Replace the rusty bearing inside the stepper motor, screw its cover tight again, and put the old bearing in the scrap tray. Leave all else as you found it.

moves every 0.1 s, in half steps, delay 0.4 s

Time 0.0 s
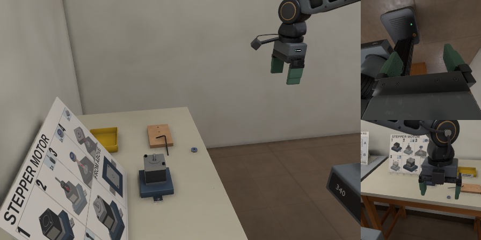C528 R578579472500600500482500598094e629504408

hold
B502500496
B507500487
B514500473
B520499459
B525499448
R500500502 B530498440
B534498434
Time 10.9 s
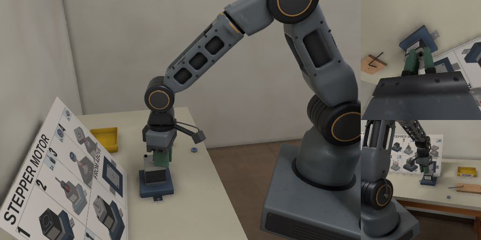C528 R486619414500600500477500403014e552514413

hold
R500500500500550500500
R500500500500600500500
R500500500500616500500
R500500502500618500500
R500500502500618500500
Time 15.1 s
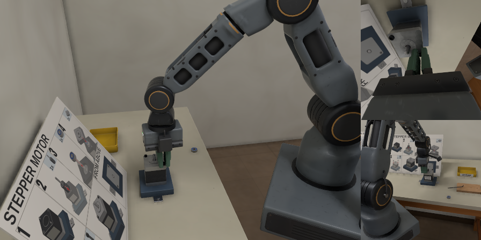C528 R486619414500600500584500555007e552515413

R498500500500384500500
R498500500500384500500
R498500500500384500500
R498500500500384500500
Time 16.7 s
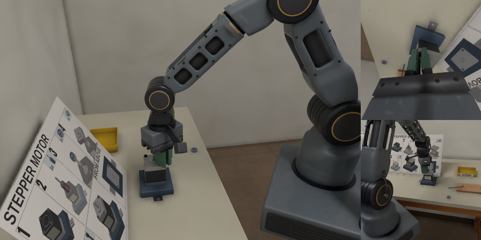C528 R486619414500600500439500421007e552514413

hold
hold
hold
hold
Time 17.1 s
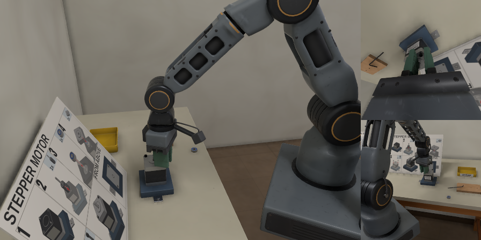C528 R486619414500600500477500403014e552514413

R500500500500550500500
R500500500500600500500
R500500500500616500500
R500500500500616500500
R500500500500616500500
R500500500500618500500
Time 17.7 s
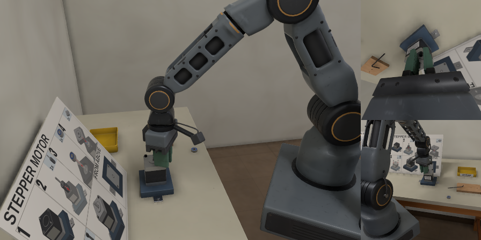C528 R486619414500600500443500418014e552514413

R500500500500618498500
R500500500500616498500
R500500500500616500500
R500500500500616500500
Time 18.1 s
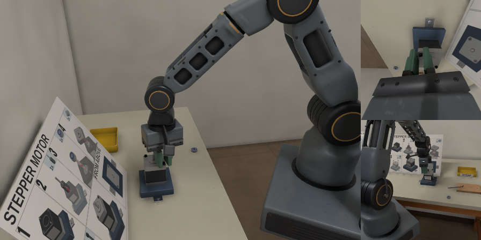C528 R486619414500600500400500494014e552514413

R500500500500618500500
R500500502500618500500
R500500500500616500500
R500500500500616500500
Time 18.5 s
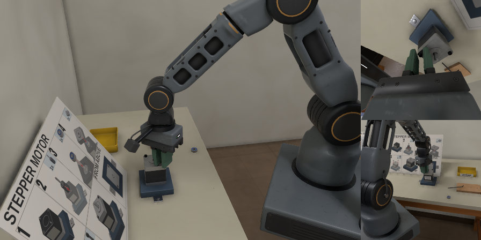C528 R486619414500600500433500574014e552514413

R500500500500616500500
R500500500500618498500
R500500500500618498500
R500500500500616500500
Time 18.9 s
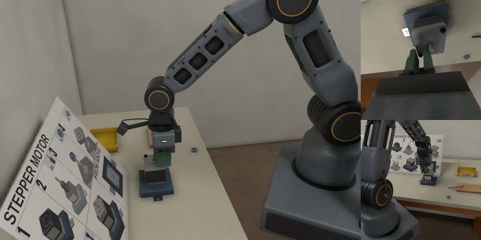C528 R486619414500600500505500600014e552514413

R502500500500616500500
R500500500500616500500
R500500500500616500500
R500500500500618500500
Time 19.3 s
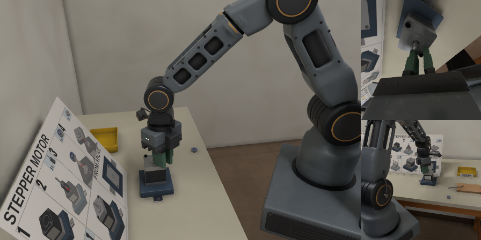C528 R486619414500600500582500558014e552515413

R500500500502618500500
R500500500502616500500
R500500500500616500500
R500500502500608500486
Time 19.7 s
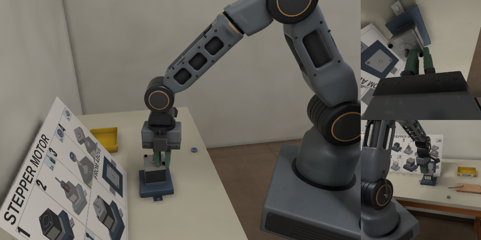C528 R486619414500600499592500461014e552514413

R500500502500566500500
R500500500500512500500
R500498498500452500500
R500498500500404500500
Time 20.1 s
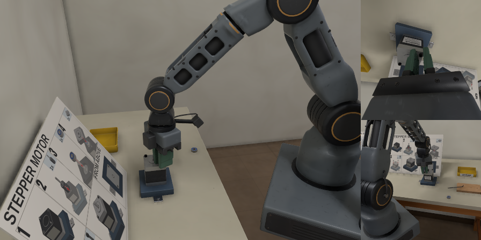C528 R486619414500600500539500408014e552514413

R500498500500386500500
R500498500498384500500
R500498500498384500500
R500498500500384500500
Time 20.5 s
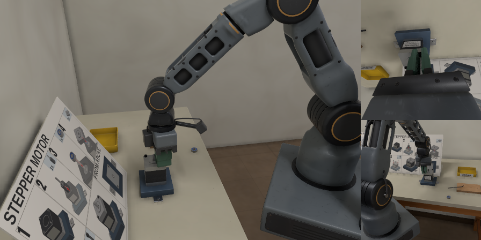C528 R486619414500600500546500411007e552514413

R500498500500384500500
R500498500500384500500
R498498500500384500500
R498498500500382500500
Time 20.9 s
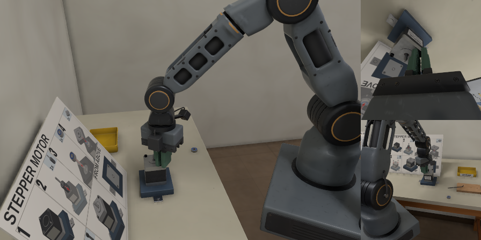C528 R486619414500600500598500480007e552514413

R498498500498384500500
R498498500498384500500
R498498500500384502500
R498498500500384502500
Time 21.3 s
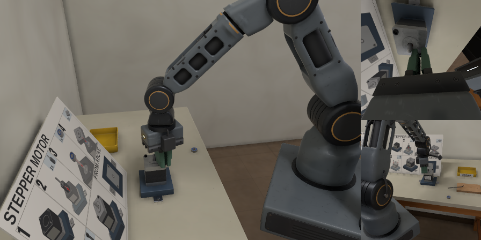C528 R486619414501600500569500572007e552515413

R498498500500384502500
R498498500500384500500
R498498500500384500500
R498498500498384500500
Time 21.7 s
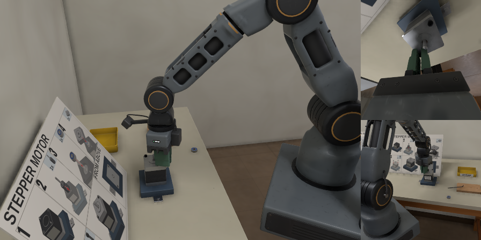C528 R486619414500600500498500600007e552515413

R498498500498384500500
R498498500500384502500
R500498500500384502500
R500498500500382502500
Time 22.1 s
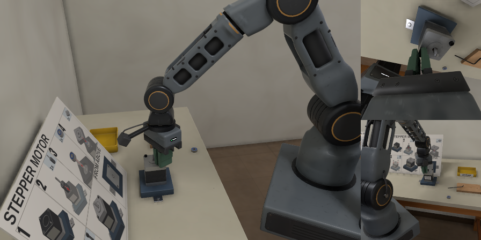C528 R486619414501600500421500561007e552515413

R500498500500384500500
R500500500500384500500
R500498500498384500500
R500498500498392500510
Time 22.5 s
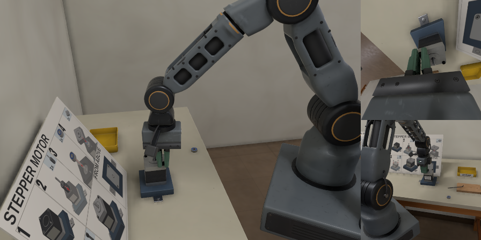C528 R486619414500600501406500465007e552514413

R500500500500432500508
R500500500500474500500
R500500500500494500500
hold
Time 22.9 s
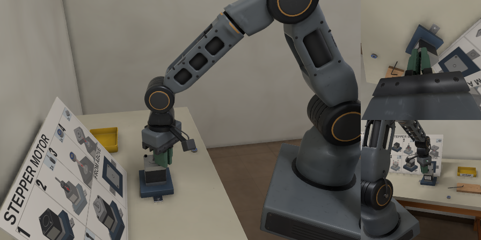C528 R486619414500600500466500406007e552514413

hold
hold
hold
R500500500500550500500
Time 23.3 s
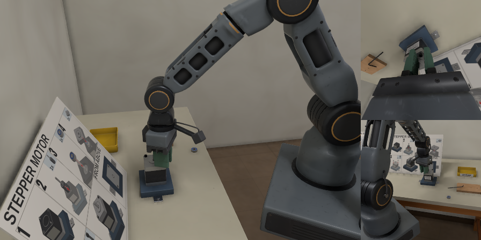C528 R486619414500600500477500403015e552514413

R500500500500600500500
R500500500500616500500
R500500502500616500500
R500500502500616500500
R500498500500618500500
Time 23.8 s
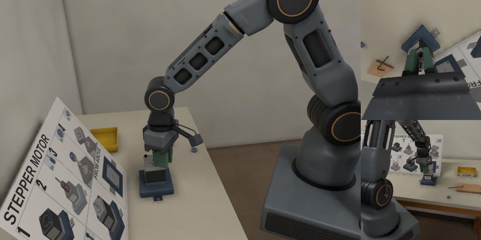C528 R486619414500600500443500418015e552514413

R500498498500618500500
R500500500500616500500
R500500500500616498500
R500500500500616498500
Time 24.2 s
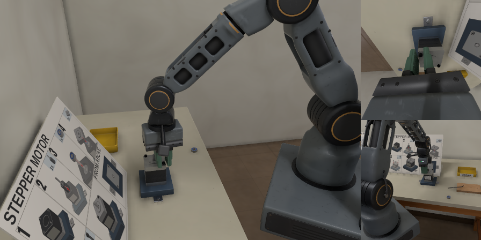C528 R486618414500600500400500505015e552514413

R500500500500616500500
R500500500500618500500
R500500500500618500500
R500500500500616500500
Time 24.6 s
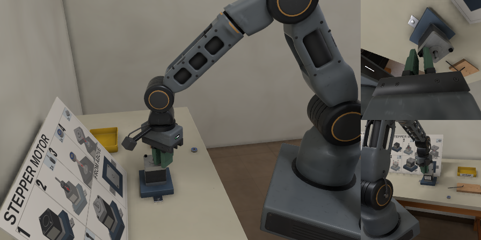C528 R486618414500600500433500574015e552514413

R500500500500616500500
R500500500500618500500
R500500500500618498500
R500500500500616498500
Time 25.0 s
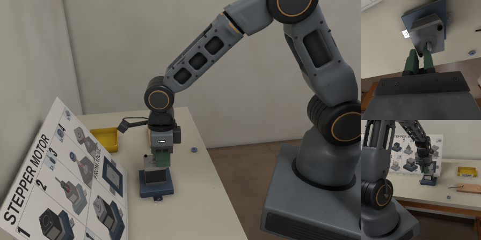C528 R486619414500600500527500596015e552514413

R500500502500616500500
R500500500500618500500
R500500500500618500500
R500500500502616500500
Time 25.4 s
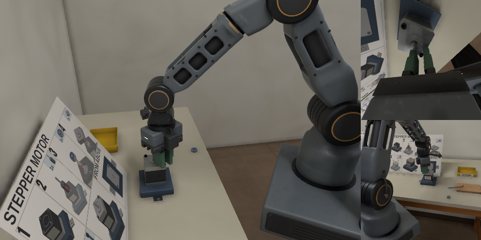C528 R486619414500600500592500539015e552515413

R500500500502616500500
R500498500500616500500
R500500500500616500500
R500500500500608500485
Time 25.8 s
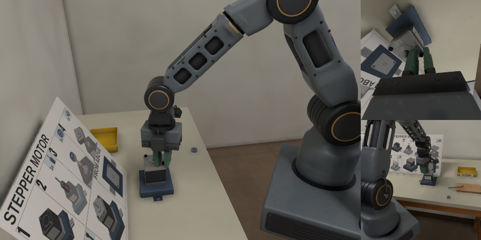C528 R486619414500600500592500462015e552514413

R500500500500566500500
R500500500500512500500
R500500500500452500500
R500500500500406500500
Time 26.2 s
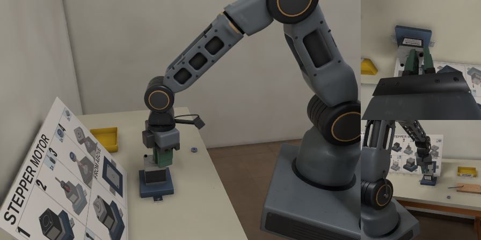C528 R486619414500600500525500403015e552514413

R500500502500386500500
R500500502500384500500
R500500502498384500500
R500500502498384500500
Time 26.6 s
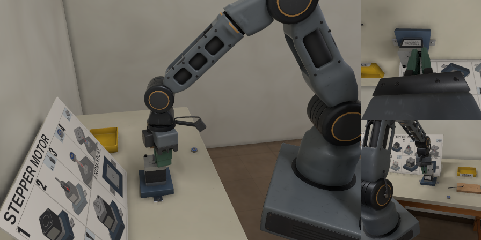C528 R486619414500600500556500417007e552514413

R500500502500384500500
R500500502500384500500
R498500502500384502500
R498500502500384502500
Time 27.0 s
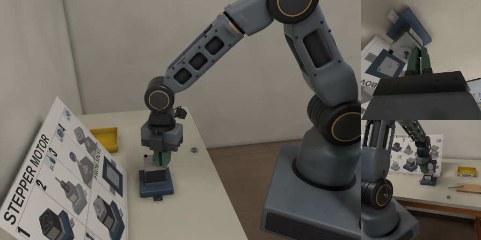C528 R486619414500600499600500502007e552514413

R498500502500384500500
R498500502500384500500
R498500502500382502500
R498500500500384502500
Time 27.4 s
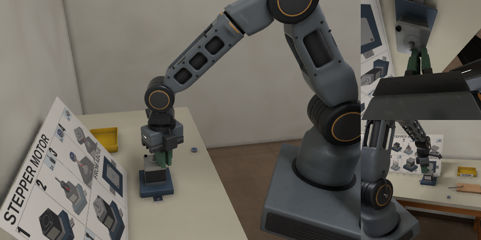C528 R486619414500600500561500579007e552514413

R498500500500384500500
R498500500500384500500
R498500500500384502500
R498500500500384502500
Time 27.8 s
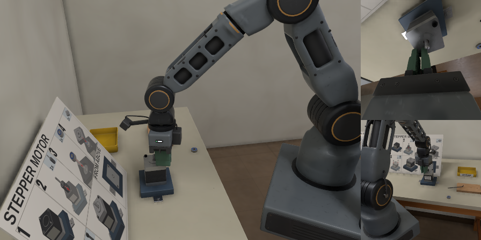C528 R486619414500600500487500599007e552514413

R498500500500384500500
R498500500500384500500
R498500500500384500500
R500500500500384500500
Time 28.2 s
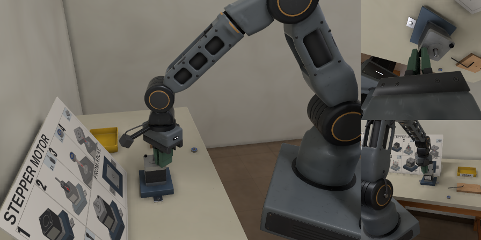C528 R486619414500600500415500552007e552514413

R500500500498384500500
R500500500498384500500
R500500500500384500500
R500500500500392500510
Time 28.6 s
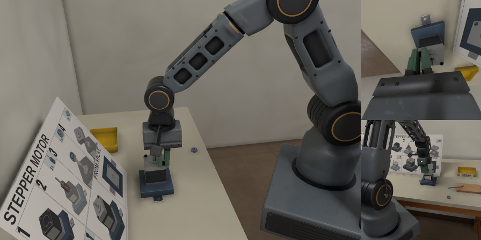C528 R486618414500600501406500466007e552514413

R500500500500430500507
R500500500500474500500
hold
hold
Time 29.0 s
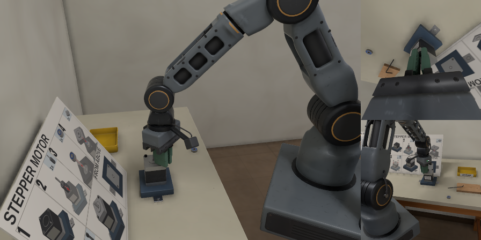C528 R486618414500600500465500406007e552514413

hold
hold
hold
hold
hold
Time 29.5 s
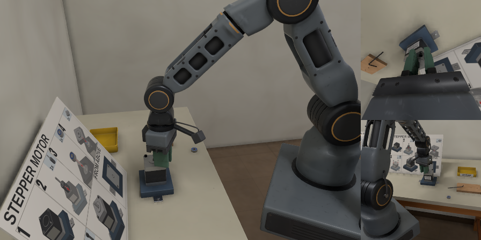C528 R486618414500600500476500403017e552514413

R500500500500548500500
R500500500500598500500
R500500500500616500500
R500500500500618500500
R500500500500618500500
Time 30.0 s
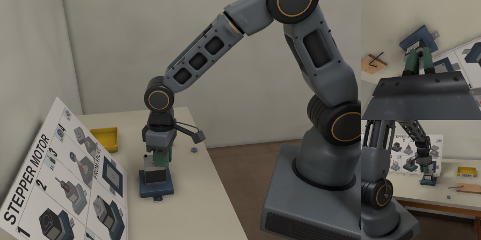C528 R486618414500600500462500407014e552514413

R500498500500616500500
R500498500500616500500
R502500500500616500500
R500500500500618498500
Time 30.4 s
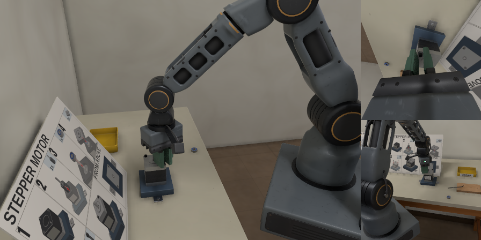C528 R486619414500600500404500472014e552514413

R500500500500618498500
R500500502502616500500
R500500500502616500500
R500500500500618500500
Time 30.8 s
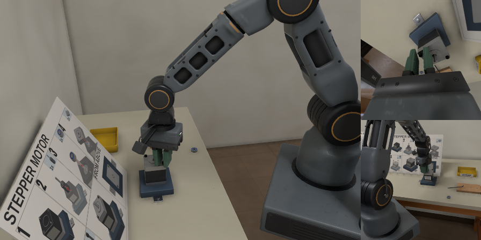C528 R486618414500600500412500548014e552514413

R500500500500618500500
R500500500500616500500
R500500500500616500500
R500500500500616500500
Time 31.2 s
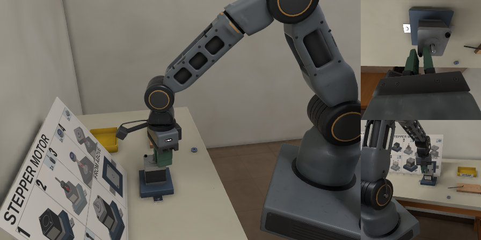C528 R486618414500600500483500599014e552514413

R500500500500616500500
R500500500500616500500
R500500500500618500500
R500500500500618500500
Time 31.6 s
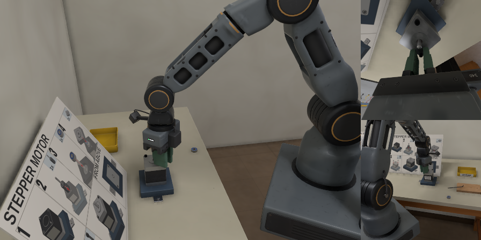C528 R486618414500600500567500575014e552514413

R500500500500616500500
R500500500500616500500
R500500500500618500500
R500500500500618500500
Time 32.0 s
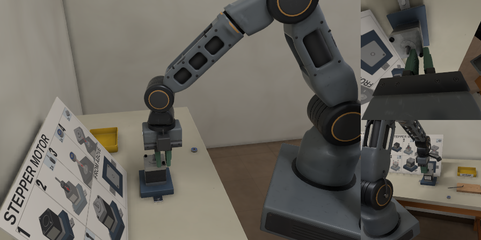C528 R486618414500600500600500494014e552514413

R500500500500608500486
R500500500500564500500
R500500500500512500500
R500498500500452500500
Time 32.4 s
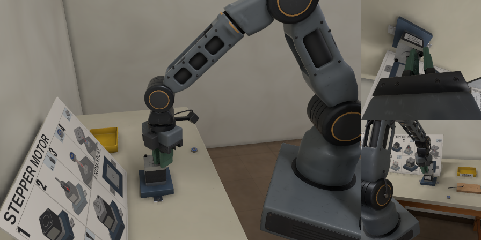C528 R486618414500600500557500418014e552514413

R500498500500404500500
R500500500500386500500
R500500502500384500500
R500500502500384500500
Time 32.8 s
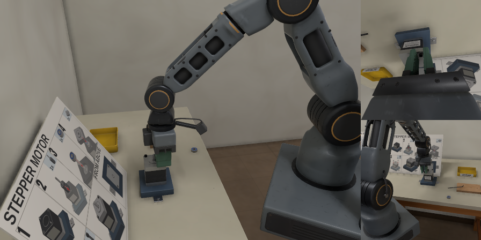C528 R486619414500600500529500404012e553514413

R500500502500384500500
R500500502500384500500
R500500502500384500500
R498500502500384502500
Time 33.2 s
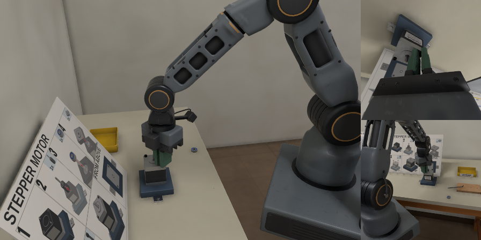C528 R486618414500600500591500459007e552514413

R498500502500384500500
R498500502500384500500
R498500500498384500500
R498500500500384500500
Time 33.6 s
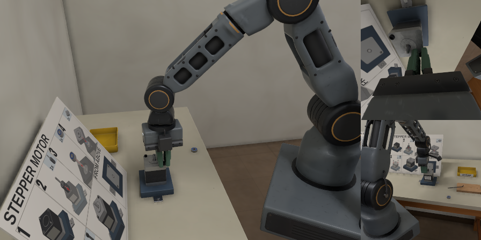C528 R486618414500600500589500546007e552514413

R498500500500384502500
R498500500498384502500
R498500500500384500500
R498500500500384500500
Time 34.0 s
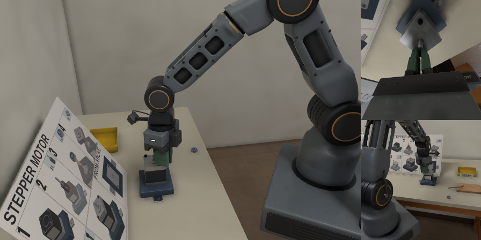C528 R486618414501600500520500598007e552514413

R498500500500384500500
R498500500500384502500
R498500500498384500500
R498500500498384500500
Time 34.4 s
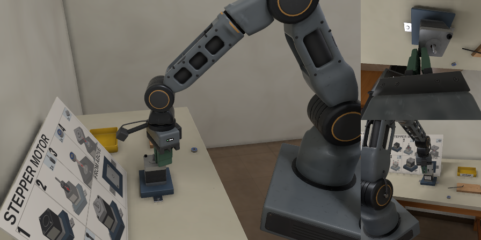C528 R486618414501600500436500577007e552514413

R500500500500384502500
R500500500500384502500
R500500500500384500500
R500500500500384500500
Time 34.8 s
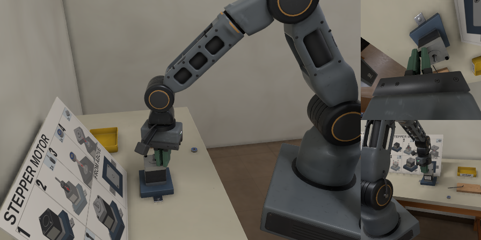C528 R486618414501600500400501499007e552514413

R500500500500390500510
R500500500500430500507
R500500500500474500500
hold
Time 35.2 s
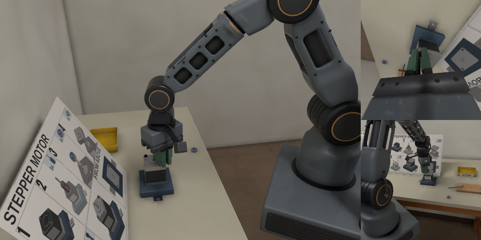C528 R486618414500600501447500415007e553514413

hold
hold
hold
hold
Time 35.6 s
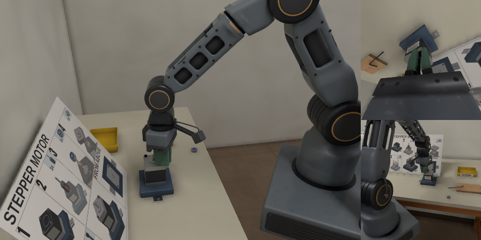C528 R486618414500600501477500403017e553514413

hold
R500500500500550500500
R500500500500600500500
R500500500500616500500
R500500500500616500500
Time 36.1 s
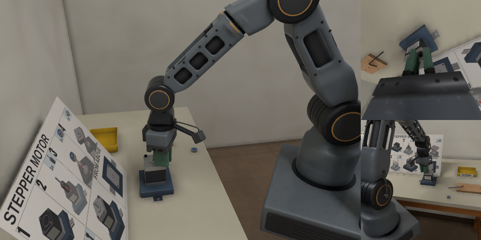C528 R486618414500600501477500403014e553514413

R500500500500616500500
R500500500500616500500
R500500500500618500500
R500500500500618500500
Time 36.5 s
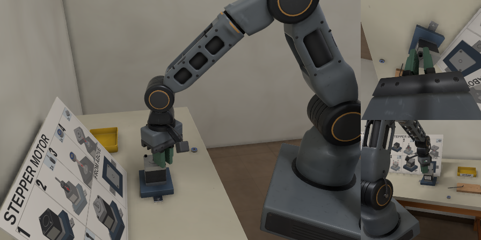C528 R486618414500600500413500451014e552514413

R500500500500616500500
R500500500500616500500
R500500500500616500500
R500500500500618500500
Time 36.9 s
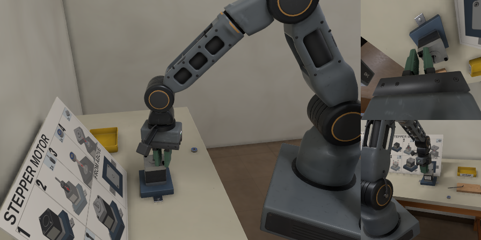C528 R486618414500600500408500538014e552514413

R500500500500618500500
R500500500500616500500
R500498500500616500500
R500498500500616500500
